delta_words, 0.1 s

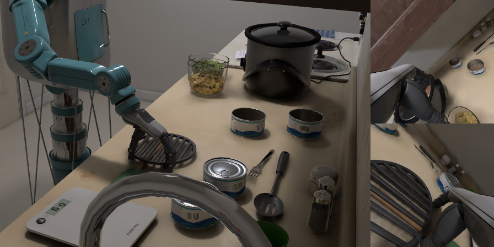R -67 555 1021, -3 100 -7, 92 0 -40, 94, tips 16 -8 123, 21 94 127, 4 106 125. L 88 193 1533, 0 100 0, -95 0 33, 96, tips 15 12 123, 21 -106 124, 4 -106 125. Camera 573, 2 40 92, 100 -4 0

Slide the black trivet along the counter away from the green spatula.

R right 12 away 25 tipaway 3 ccw 1 tipright 1 close 1t501501500i500499500m500500500 L right 0
